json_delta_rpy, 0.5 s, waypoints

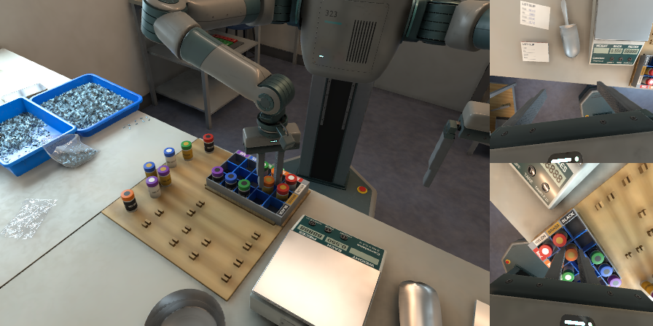R 563 -92 69, 0 0 -100, 51 -86 0, 31. L 609 310 237, 0 0 -100, 0 -100 0, 128. Base. Camera 1166 76 689, -69 -27 -67, -36 93 0

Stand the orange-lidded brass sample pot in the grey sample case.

{"right": {"position": {"x": -0.1, "y": 0.2, "z": -2.6}, "rotation": {"roll": 0.0, "pitch": -0.1, "yaw": 0.0}, "grip": 0.36}, "left": {"position": {"x": -0.3, "y": 0.0, "z": 0.2}}, "base": {"forward": -0.1, "left": 0.1, "turn_left": 0.0}}
